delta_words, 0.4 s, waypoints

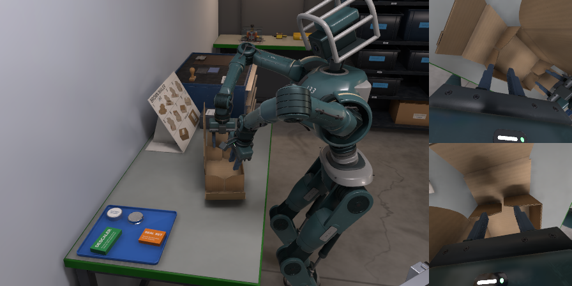R 22 778 1415, -2 100 2, 100 2 1, 56. L 64 722 1167, -20 93 30, -35 -36 86, 30. Base. Camera 863, -1 48 88, 100 1 0

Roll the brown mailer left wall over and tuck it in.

R right 2 down 6 away 1 tipaway 0 open 1 L left 22 down 9 near 98 tipnear 7 cw 18 tipright 5 B500500500
